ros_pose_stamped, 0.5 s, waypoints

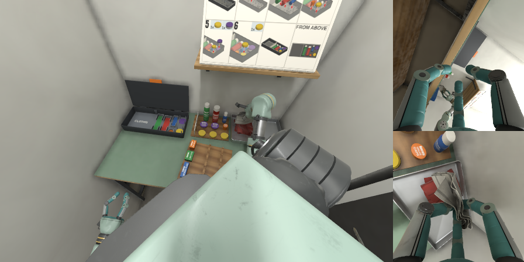R 299 -670 955, 33 -45 -83, -15 -89 43, 3, tips 0 -10 142, 9 4 143, -10 2 143. L 439 111 812, 66 -75 0, 66 58 49, 33, tips 0 25 147, 21 -12 147, -22 -12 147. Base. Head -42 52. Camera 79 -52 1538, 46 -41 -79, -67 -74 0
right_pose: {position: {x: 0.2993, y: -0.6701, z: 0.9551}, orientation: {x: 0.955, y: -0.036, z: 0.180, w: 0.231}}
right_gripper: {position: 0.0035}
right_thumb: {thumb_x: 0.0000, thumb_y: -0.0099, thumb_z: 0.1423}
right_index: {index_x: 0.0085, index_y: 0.0043, index_z: 0.1429}
right_middle: {middle_x: -0.0096, middle_y: 0.0021, middle_z: 0.1429}
left_pose: {position: {x: 0.4391, y: 0.1107, z: 0.8121}, orientation: {x: 0.444, y: 0.551, z: -0.120, w: 0.697}}
left_gripper: {position: 0.0334}
left_thumb: {thumb_x: 0.0000, thumb_y: 0.0247, thumb_z: 0.1468}
left_index: {index_x: 0.0213, index_y: -0.0123, index_z: 0.1468}
left_middle: {middle_x: -0.0216, middle_y: -0.0121, middle_z: 0.1471}
base: {forward: 0.0000, left: 0.0000, turn_left: 0.000}
head: {pan: -0.733, tilt: 0.908}

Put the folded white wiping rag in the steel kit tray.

right_pose: {position: {x: 0.3116, y: -0.6986, z: 0.9431}, orientation: {x: 0.937, y: -0.206, z: 0.209, w: 0.190}}
right_gripper: {position: 0.0142}
right_thumb: {thumb_x: 0.0000, thumb_y: 0.0071, thumb_z: 0.1315}
right_index: {index_x: -0.0169, index_y: -0.0100, index_z: 0.1226}
right_middle: {middle_x: 0.0164, middle_y: -0.0091, middle_z: 0.1230}
left_pose: {position: {x: 0.4392, y: 0.1106, z: 0.8120}, orientation: {x: 0.443, y: 0.551, z: -0.121, w: 0.697}}
left_gripper: {position: 0.0335}
left_thumb: {thumb_x: 0.0000, thumb_y: 0.0248, thumb_z: 0.1468}
left_index: {index_x: 0.0214, index_y: -0.0123, index_z: 0.1468}
left_middle: {middle_x: -0.0218, middle_y: -0.0121, middle_z: 0.1471}
base: {forward: 0.0000, left: -0.0002, turn_left: 0.000}
